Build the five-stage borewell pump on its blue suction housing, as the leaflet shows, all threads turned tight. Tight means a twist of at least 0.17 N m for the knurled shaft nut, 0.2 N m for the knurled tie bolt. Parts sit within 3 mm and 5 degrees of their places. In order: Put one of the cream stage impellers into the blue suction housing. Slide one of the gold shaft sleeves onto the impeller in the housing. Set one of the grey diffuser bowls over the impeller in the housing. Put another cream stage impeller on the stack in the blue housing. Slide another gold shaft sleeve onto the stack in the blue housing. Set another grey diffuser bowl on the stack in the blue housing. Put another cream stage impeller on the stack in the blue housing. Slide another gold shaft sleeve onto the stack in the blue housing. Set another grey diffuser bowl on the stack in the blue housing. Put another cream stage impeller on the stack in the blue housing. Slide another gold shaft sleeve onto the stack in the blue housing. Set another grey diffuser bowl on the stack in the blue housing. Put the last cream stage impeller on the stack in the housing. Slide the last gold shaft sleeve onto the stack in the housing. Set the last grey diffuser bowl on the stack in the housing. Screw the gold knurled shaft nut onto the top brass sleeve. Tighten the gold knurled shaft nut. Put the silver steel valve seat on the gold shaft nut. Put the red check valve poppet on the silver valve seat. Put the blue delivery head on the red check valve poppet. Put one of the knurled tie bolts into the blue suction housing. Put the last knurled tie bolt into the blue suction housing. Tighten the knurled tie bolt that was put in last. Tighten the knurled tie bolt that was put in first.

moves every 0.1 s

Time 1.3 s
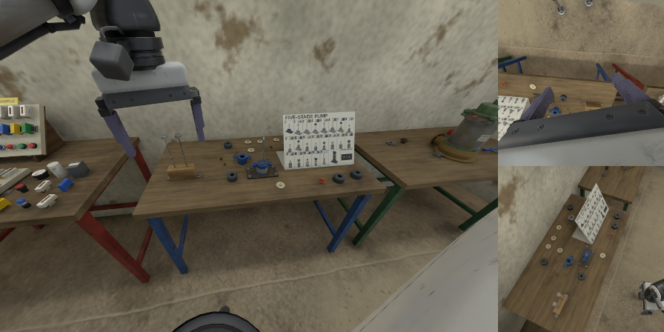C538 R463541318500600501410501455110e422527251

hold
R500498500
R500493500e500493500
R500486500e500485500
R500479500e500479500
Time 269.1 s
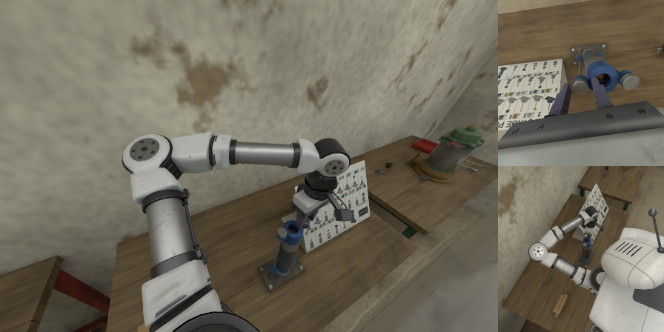C538 R542609323500600500422500437039e452552320

R500500500500443500500e501502501
R500500500500443499500e499502500
R500500500501443499500e499502500
R500500500501443500500e500501500
R500500500500443500500e501498499
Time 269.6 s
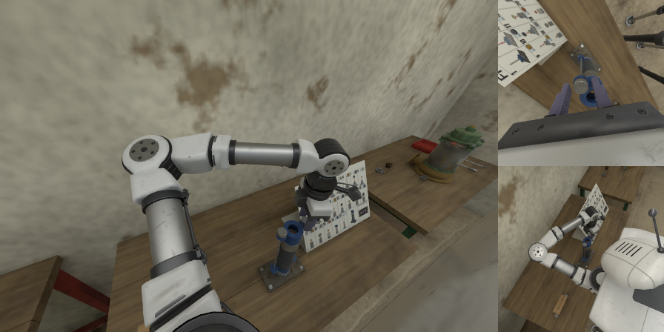C538 R542609323500600500511500401039e452552320

R500500500500443500500e500500500
R500499500500442500500e500499500
R500499500500443500500e500502501
R500500500500443500500e499496498
R500501500501443500500e501503501
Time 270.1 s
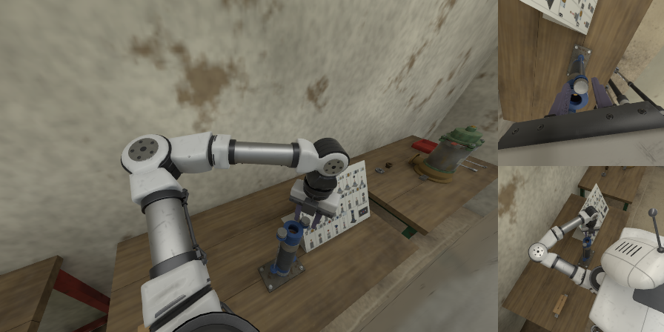C538 R542609323500600500590500456039e452552319

R500500500501443500500e501498499
R500500500500443500500e500503501
R500500500500443500500e500497499
R500500500500443500500e500500500
R500500500500442500461e500498499
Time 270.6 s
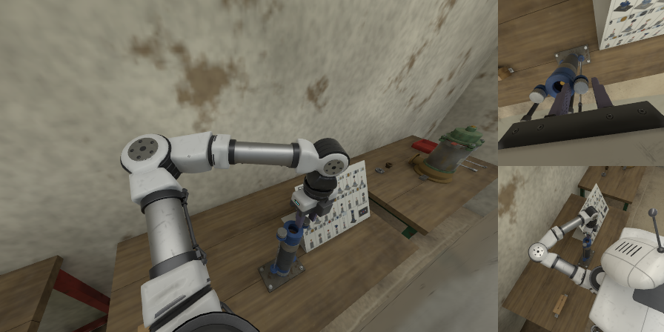C538 R542609323500600500585500552039e452551319

R500499500500442500500
R500499500500446501500e502482493
R500500500500465501500
R500500500500490500500
R500500500500521500500
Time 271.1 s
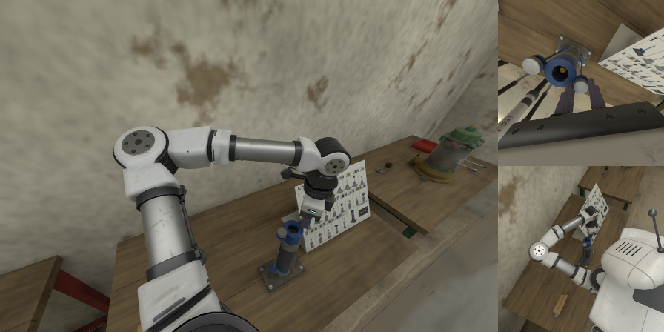C538 R542609323500600500543500590026e452546317

R500500500500544500500
R500500500500556500500e499526511
R500501500500558500500
R500501500499558500500
R500501500499558500500
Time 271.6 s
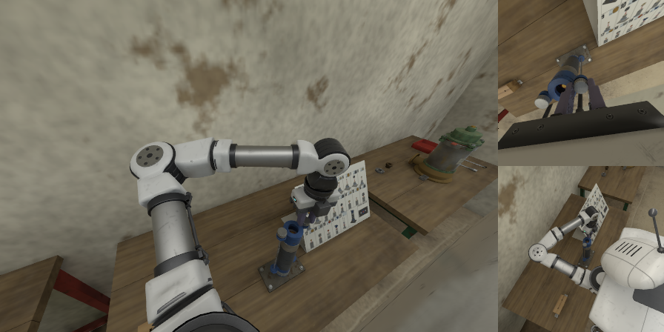C538 R542609323500600500599500515026e452557322

R500501500499558500500
R500501500499558500500e503523507
R500501500499558500500e502513504
R500501500499558500500e501503501
R500501500499558500500
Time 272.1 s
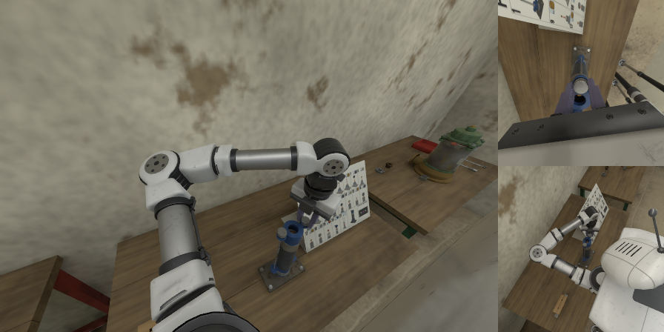C538 R542609323500600500565500424026e453564324

R500501500499559500500e500500500
R500501500499559500500
R500501500499558500500e500497499
R500501500499558500500e500497499
R500501500499558500500
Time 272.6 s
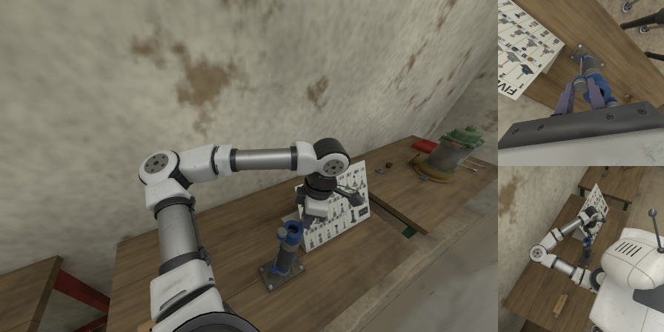C538 R542609323500600501469501405026e453564324

R500501500499558500500e500500500
R500501500499559500500
R500501500499559501500e502504502
R500501500499558501500e501498500
R500501500499558501500
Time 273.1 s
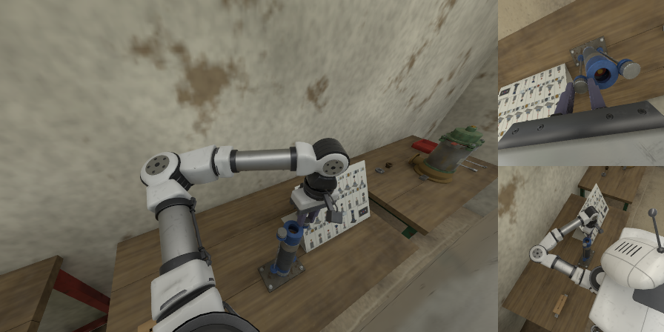C538 R542609323500600500403500477026e453565324

R500501500499558501500e500494499
R500501500499558501500e501497500
R500501500500558500500e501500500
R500501500500559500500e500500500
R500501500500559500500
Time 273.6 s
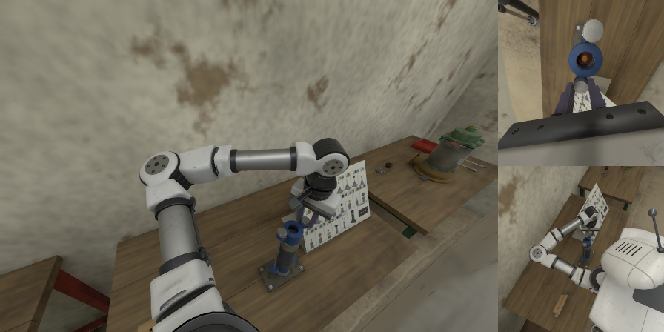C538 R542609323500600500430500571026e453565324

R500501500500558500500
R500501500500554500513
R500501500500536500500
hold
hold
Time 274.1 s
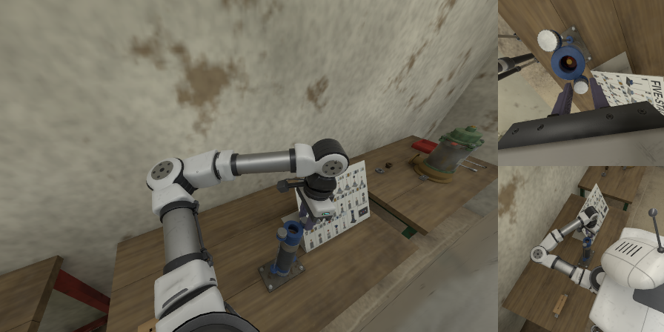C538 R542610323500600500485500599039e454570326

hold
hold
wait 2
R500500500500478501500
R500500500500455500500
R500499500500443500500
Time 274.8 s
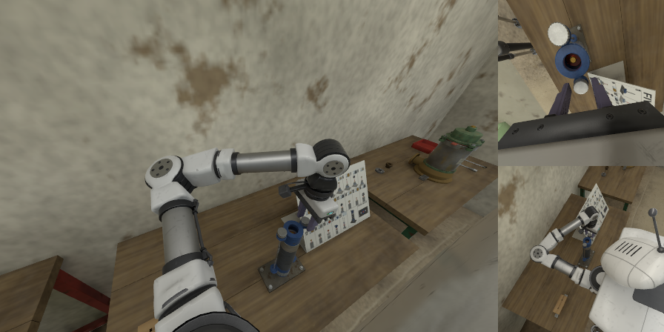C538 R542610323500600500456500590039e453568325

R500499500500442500500
R500500500500442500500
R500500500500441500500e497476492
R500500500501442500500
R500499500501442500500
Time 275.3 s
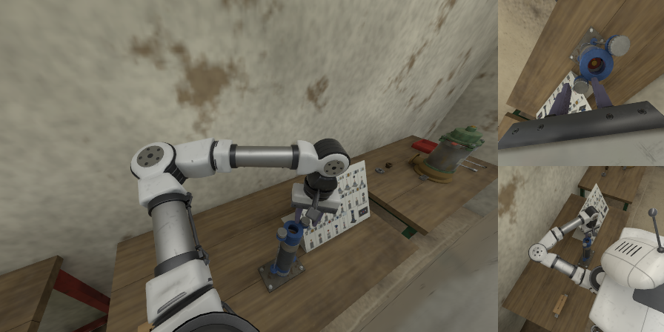C538 R543610323500600500400500510039e452556321

R500500500500442500500
R500500500500441500500e499495498
R500500500500442500500e499501500
R500500500501442500500e499506502
R500500500501442500500
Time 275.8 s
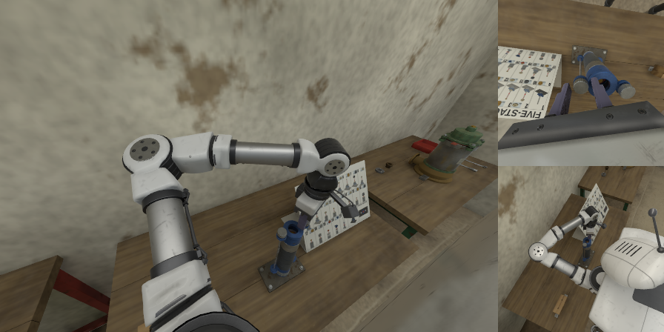C538 R542609323499600500440500420039e452552320

R500500500501442500500e499501500
R500499500500442500500e499498499
R500500500500442499500e498505501
R500500501501442500500e499498499
R500500500501442500500e500505502
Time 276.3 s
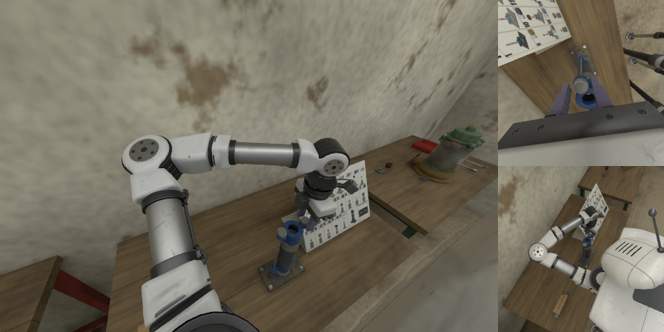C538 R542609323500600500536500407039e452552320

R500500500500442500500e499498499
R500500500500442500500e500500500
R500500500500441500500e500497499
R501500500501441500500e500502501
R500500500501442500500e500500500
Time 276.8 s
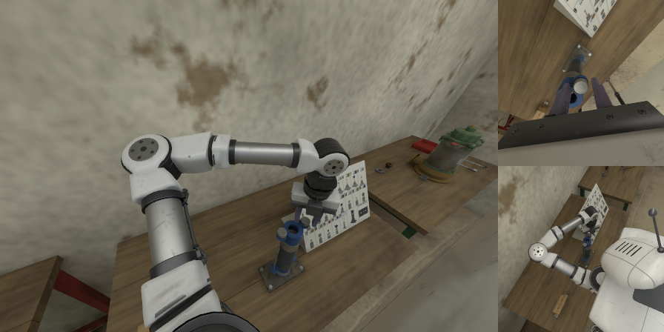C538 R542609323500600500599500483039e452552320

R500500500500442500500e500503501
R500499500500442500500e500499500
R500500500500442500461
R500500500500442500500e500496498
R500500500500445500500e500498499
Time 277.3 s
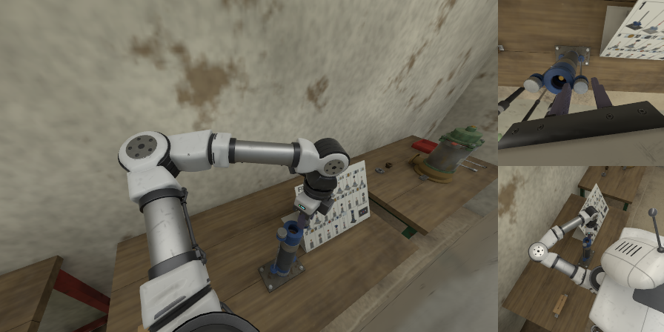C538 R542609323500600500566500575032e452550319

R500500500500464500500
R500500500500489501500
R500500500500520500500
R500500500500544500500e500520508
R500500500500556500500
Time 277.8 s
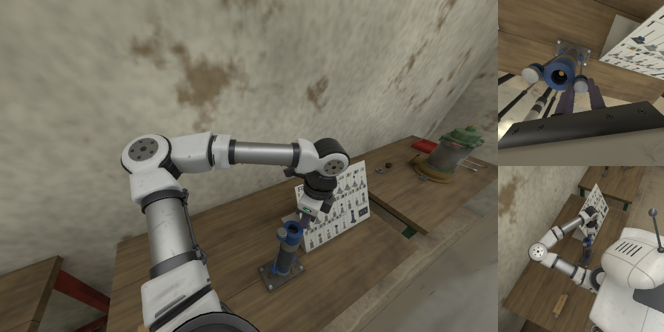C538 R542609323500600500564500576025e452553320

R500500500500558500500e501517506
R500500500500558500500
R500500500499558500500
R500500500499559500500
R500500500499559500500
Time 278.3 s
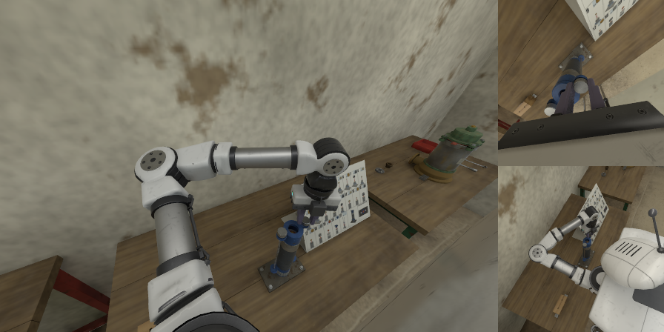C538 R542609323500600500599500485025e452562323

R500500500500558500500
R500500500500558500500e501499500
R500500500500558500500e500492498
R500500500500558500500
R500500500499558500500e500500500
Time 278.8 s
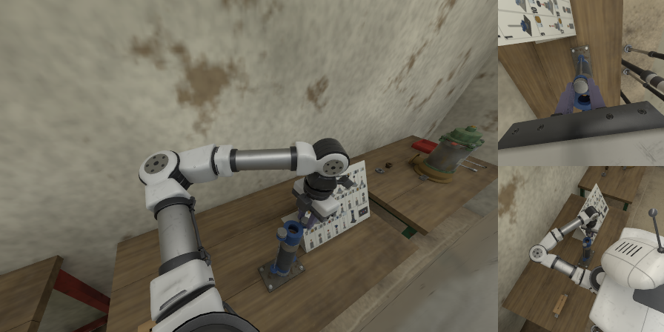C538 R542609323500600500539500408025e453565324

R500500500499559500500
R500500500499558500500e501503501
R500500500499558500500e501499500
R500500500499558500500
R500500500499558500500e500496499
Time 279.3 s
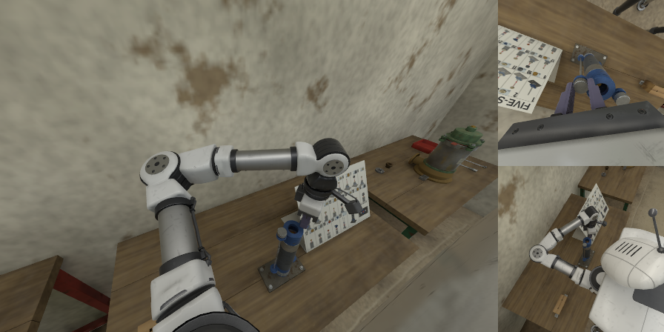C538 R542609323500600500442500419025e453565324

R500500500499559500500e500496499
R500500500499559500500
R500500500500558500500e501500500
R500501500500558500500
R500501500500558501500e501497500
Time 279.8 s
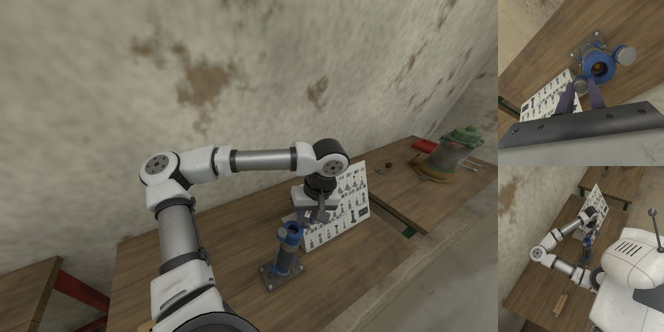C538 R542610323500600500400500508025e453566324

R500501500500558501500e501498500
R500501500500558500500
R500501500500559500500e499498499
R500501500499559501500
R500501500500554501514e502505502
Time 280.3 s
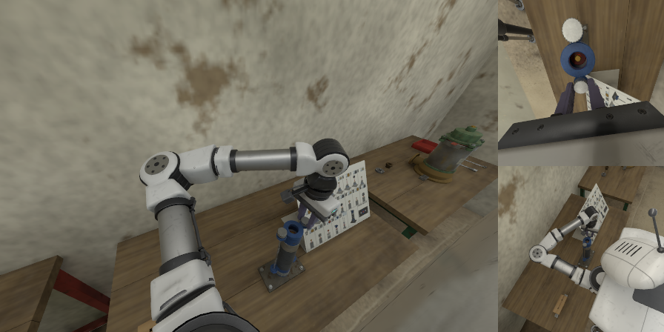C538 R542610323500600500455500589025e453565324

R500501500500535500500
R500501500500515500500
R500500500
hold
hold
hold
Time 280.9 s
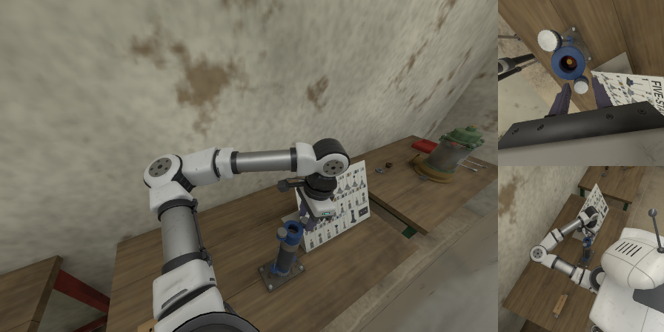C538 R542609323500600500485500599039e453568325

R500500500500477500500
R500500500500454500500
R500500500500442500500
R500500500500442500500
R500500500501442500500
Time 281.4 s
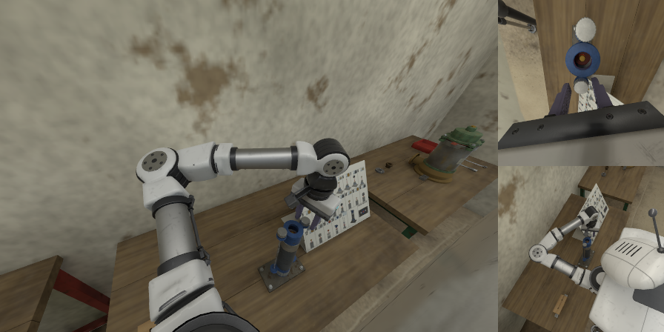C538 R542610323500600500424500565039e452561323

R500499500501442500500
R500500500500442500500
R500500500500442500500
R500500500500442500500e499492497
R500499500501442500500e499497499
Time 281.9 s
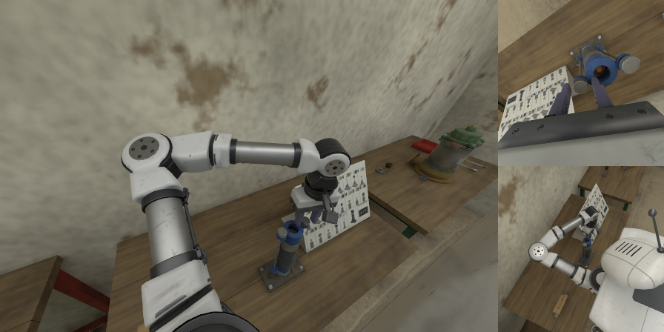C538 R542609323499600500405500469039e452551320

R500500500501441500500e499505502
R500500500500441500500e499501500
R500500500500442499500e498503500
R500500500501442500500e498498499
R500500500501442500500e500503501
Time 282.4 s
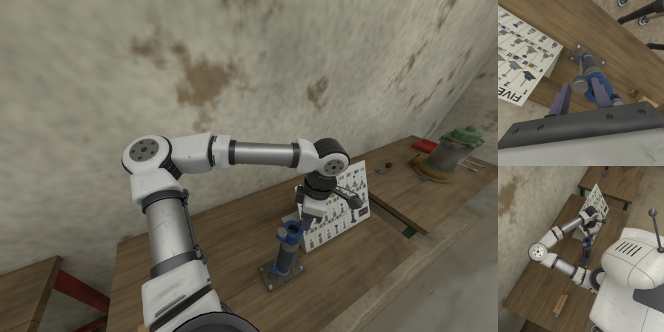C538 R542609323500600500477500403039e452552320

R500500500500442500500
R500500500500442500500e500500500
R500500500500441500500e500497499
R500500500500441500500e500505502
R500500500501442500500e500500500
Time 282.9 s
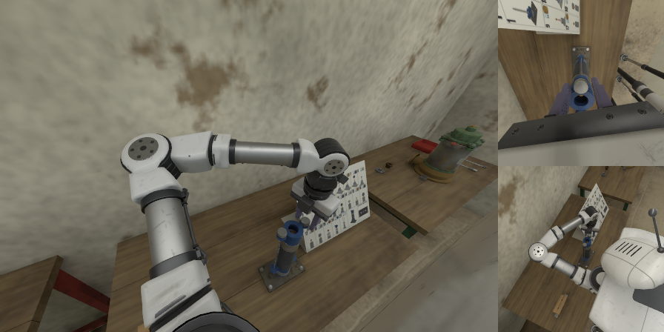C538 R542609323500600500571500430039e452552319

R500499500501442500500e500505502
R500500500500442500500e500498499
R500500500500442500500e500500500
R500500500500442500500e501497499
R500500500501441500500e501502501
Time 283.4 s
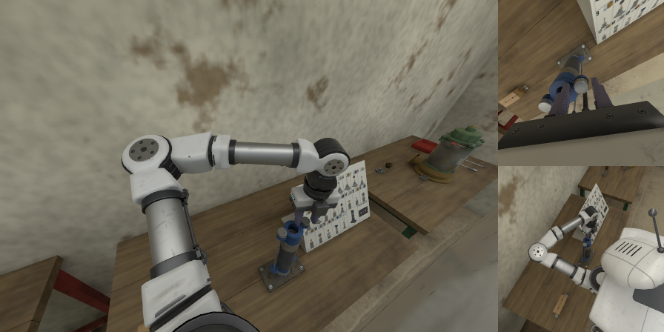C538 R542609323500600500597500524039e452552320

R500500500500441500461e500498499
R500500500500442500500e501490496
R500500500500446500500
R500499500500464500500
R500499500500489500500
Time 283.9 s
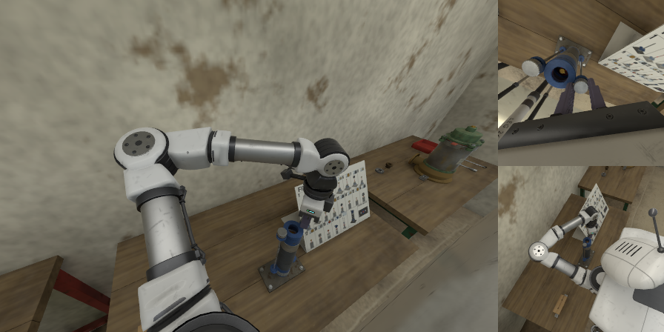C538 R542610323500600500540500592026e452547317

R500500500500520500500e500511505
R500500500500544500500
R500500500500556500500
R500500500500558500500e501524509
R500500500500558500500
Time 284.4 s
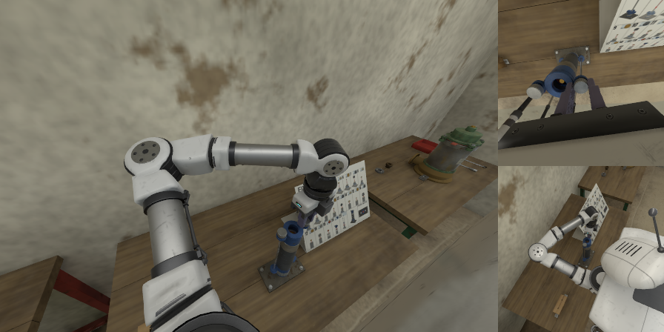C538 R542610323500600500589500546026e452555321

R500500500499558500500
R500500500499558500500e503523508
R500500500499558500500
R500500500500559500500e501510503
R500500500500558500500e501500500
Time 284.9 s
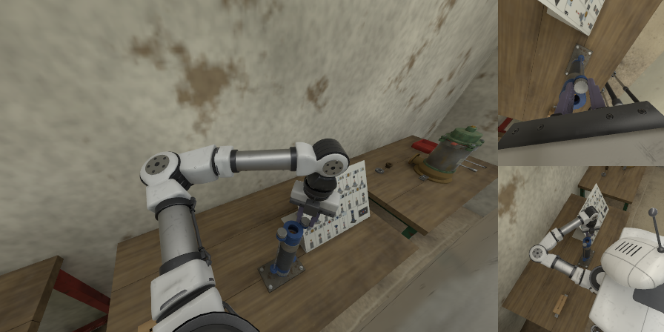C538 R542610323500600500585500448026e453565324

R500500500500558500500
R500500500499558500500e499497499
R500500500499559500500
R500500500499558500500e501499500
R500500500499558500500e500500500
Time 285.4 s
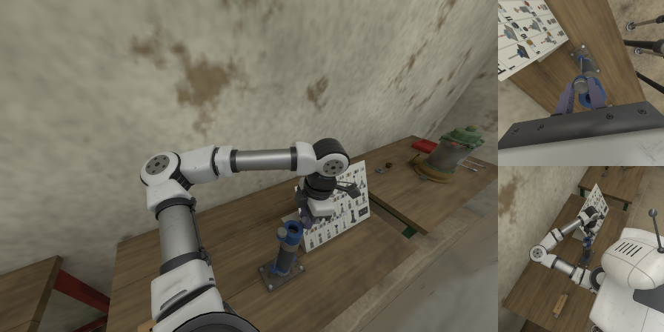C538 R542609323500600500500500400026e453565324

R500500500499558500500
R500500500499558500500e500500500
R500500500499558500500e501499500
R500500500499558501500e499494499
R500500500500559501500e501498500
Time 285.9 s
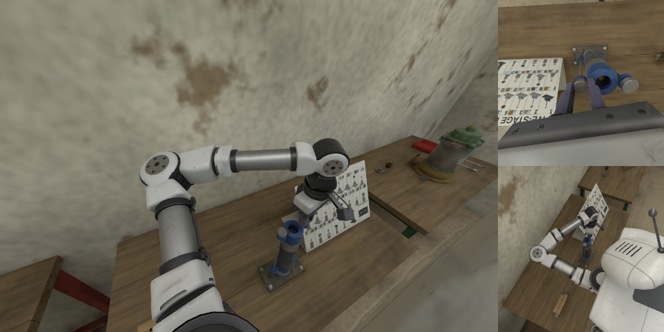C538 R543609323500600500415500448026e453565324

R500500500500559501500
R500500500500558501500e501500501
R500500500499558501500e500497500
R500500500499558501500e502500501
R500500500499559501500e501498500
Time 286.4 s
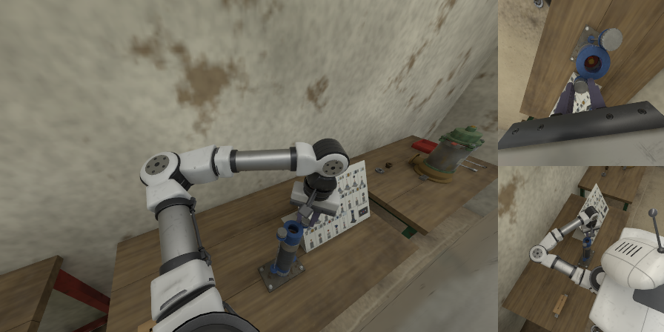C538 R542609323500600500411500545026e453566324

R500500500500559500500
R500500500500558500500
R501500500500554500513
R501500500500536500500
hold
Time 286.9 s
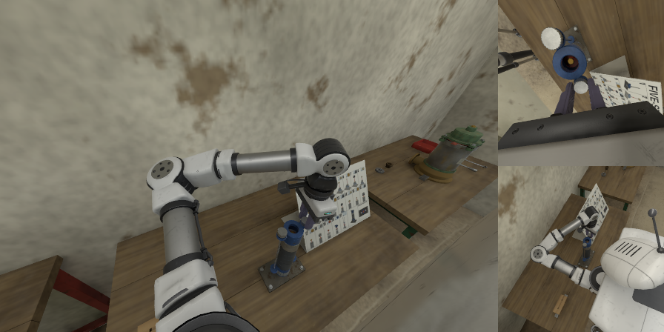C538 R542609323500600500481500598028e454570326

hold
hold
hold
R500500500500477500500
R500500500500455500500
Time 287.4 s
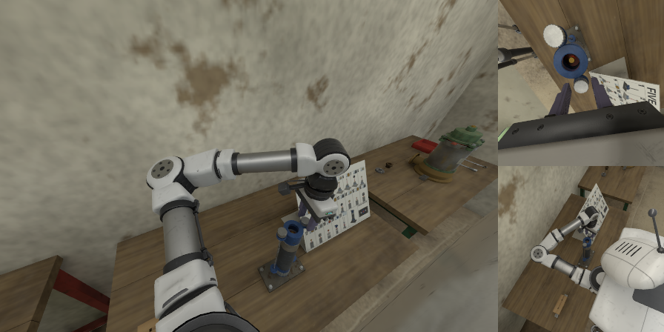C538 R543609323500600500464500593039e454569325

R499500500500443500500
R499500500500442500500
R499500500500442500500
R500500500501442500500e497475492
R500499500501442500500
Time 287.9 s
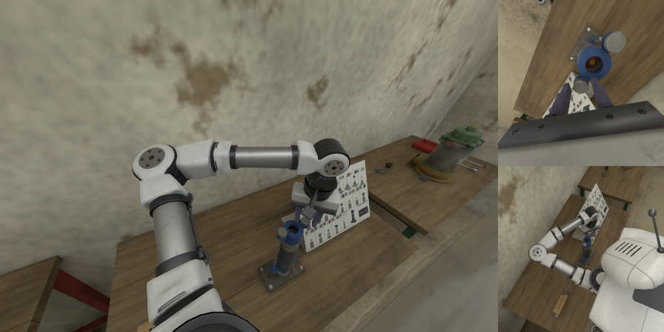C538 R542610323500600500402500519039e452559322

R500499500500442500500
R500500501500442499500e500483493
R500500500500442500500e499495498
R500500500500442500500
R501500500501442500500e501501501
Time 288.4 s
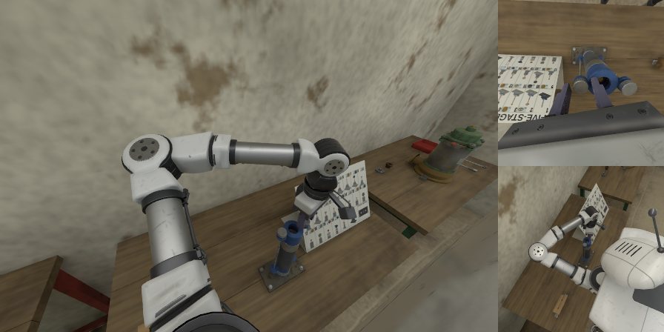C538 R542610323500600500425500434039e452552320

R500500500501442500500e500498499
R500500500500442500500e500505502
R500500500500442500500e499499499
R500499500501442500500e500505502
R500500500501442500500
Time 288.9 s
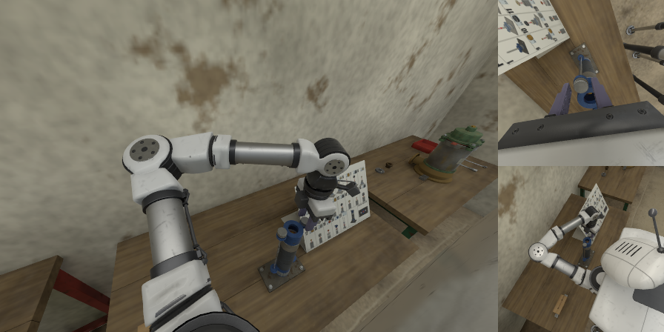C538 R542609323500600500527500404039e452552320

R500500500500442500500e500499500
R500500500500442500500e500499499
R500499500501442500500e500504501
R500500500501442500500e500500500
R500500500500442500500e500502501
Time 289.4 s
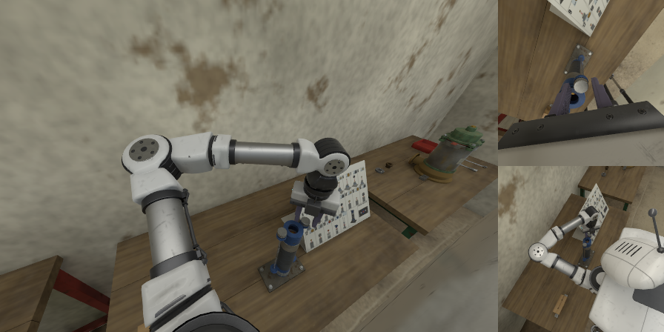C538 R542609323500600500596500473039e452552320

R500500500500442500500e500500500
R500500500500442500500e500498499
R500500500501442500500e500499500
R500500500500442500461
R500500500500442500500e501495498
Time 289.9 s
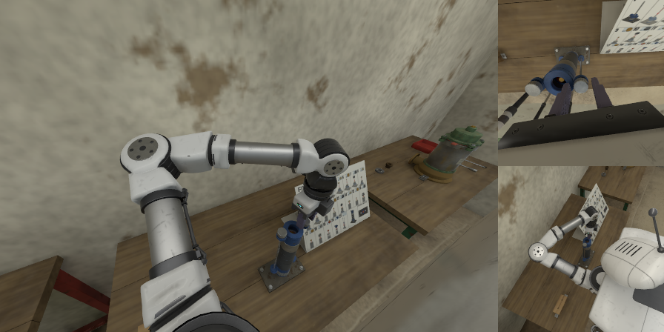C538 R542610323500600500574500568039e452551319

R500500500500445500500e501498499
R500500500500464500500
R500500500500489500500
R500500500500520500500
R500500500500543500500e501520508
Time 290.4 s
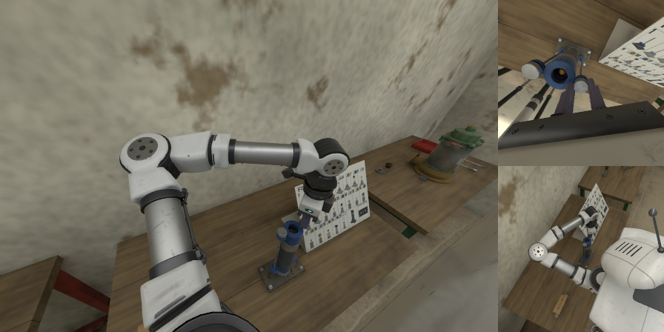C538 R542609323500600500556500583025e452551319

R500500500500555500500
R500500500500558500500e501516506
R500500500500558500500
R500500500499558500500
R500500500499558500500
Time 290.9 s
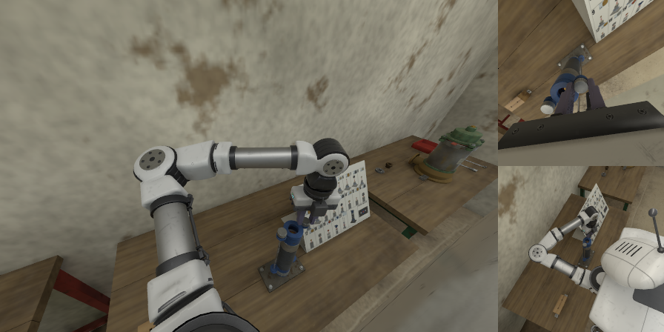C538 R542609323500600500600500496025e452560323

R500500500499557500500
R500500500500557500500e503512504
R500500500500558500500e502502501
R500500500500558500500e500496499
R500500500500558500500
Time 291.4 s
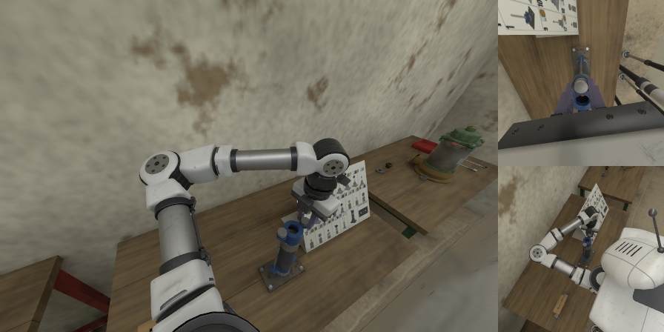C538 R542610323500600500550500413025e453565324

R500500500500557500500e500497499
R500500500499557500500
R500500500499558500500e501503501
R500500500499558500500e501499500
R500500500499558500500
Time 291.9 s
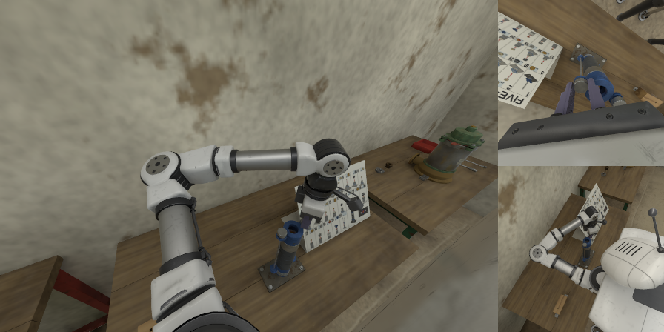C538 R542610323500600500453500412025e453565324

R500500500499557500500e498494498
R500500500499558500500
R500500500500556500500e501503501
R500500500500550500500e500497499
R500500500500542500500
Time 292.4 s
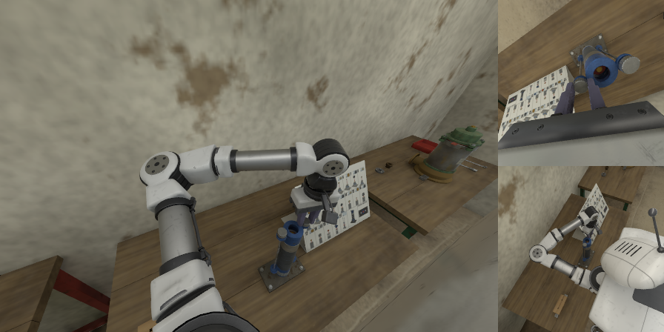C538 R542609323500600500401500486025e453565324

R500500500500538500500
R500500500500538500500e502506502
R500500500500538500500e500492498
R500500500500535500500
R500500500500522501500
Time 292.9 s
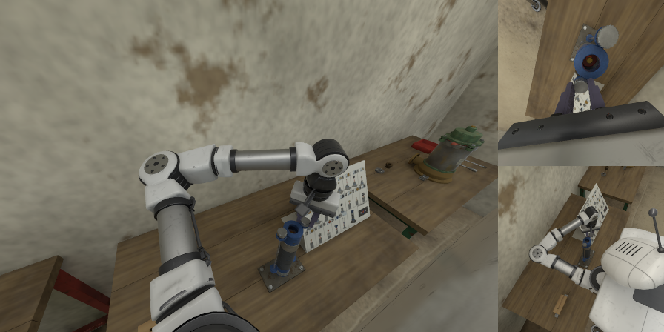C538 R542610323500600500410500543025e453564324

hold
hold
R500500500500500500500
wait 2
R500500500500522500500e501503501
R500500500500545500500e500497499
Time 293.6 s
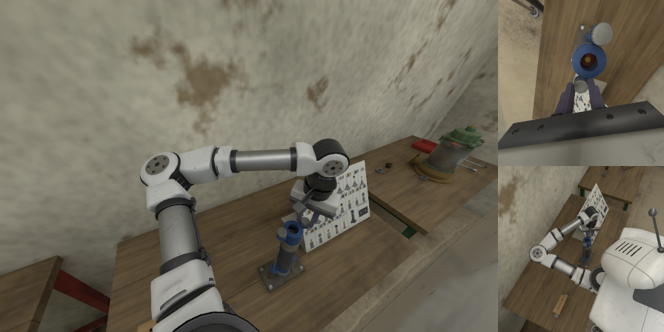C538 R542610323500600500419500558025e453566324

R500500500499556500500e500500500
R500500500499554500500
R500500500500537500500
hold
hold
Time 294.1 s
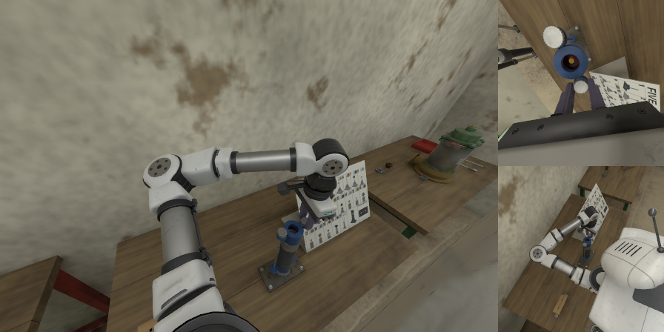C538 R542610323500600500475500597026e453567325

hold
hold
R500500500500501500515
hold
hold
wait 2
